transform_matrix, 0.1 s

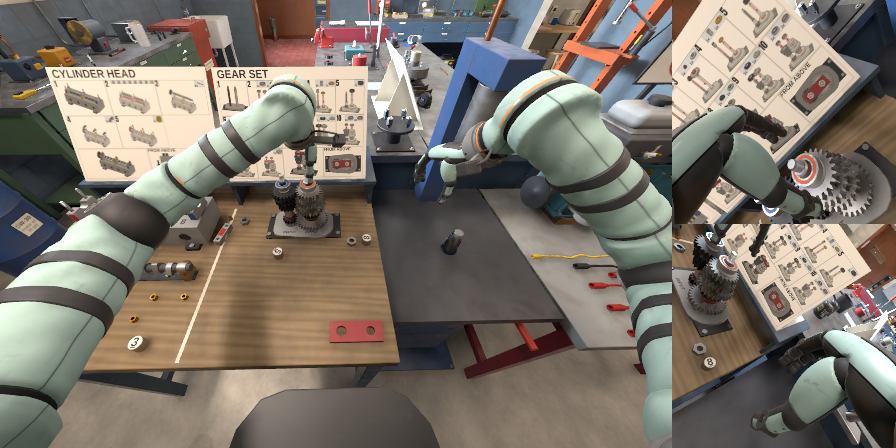R 487 -198 261, 0 0 -100, 94 34 0, 57, tips 12 5 104, 17 74 106, 3 74 105. L 599 46 231, 0 0 -100, -100 1 0, 75, tips 13 3 104, 18 -83 106, 3 -85 105. Base. Head -1 41. Camera 143 -2 547, 66 -2 -75, -2 -100 0
right matrix: -0.342 0.940 0.002 0.487 0.940 0.342 -0.001 -0.198 -0.001 0.002 -1.000 0.261; gripper: 0.057; thumb: 0.012 0.005 0.104; index: 0.017 0.074 0.106; middle: 0.003 0.074 0.105
left matrix: -0.006 -1.000 0.002 0.599 -1.000 0.006 -0.003 0.046 0.003 -0.002 -1.000 0.231; gripper: 0.075; thumb: 0.013 0.003 0.104; index: 0.018 -0.083 0.106; middle: 0.003 -0.085 0.105
base: 0.000 0.000 0.000
head: -0.022 0.720

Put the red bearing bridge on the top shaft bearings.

right matrix: -0.342 0.940 0.003 0.486 0.940 0.342 -0.002 -0.198 -0.003 0.002 -1.000 0.261
left matrix: -0.006 -1.000 -0.001 0.564 -1.000 0.006 -0.003 0.013 0.003 0.001 -1.000 0.235; gripper: 0.061; thumb: 0.013 -0.003 0.104; index: 0.018 -0.076 0.105; middle: 0.003 -0.074 0.105
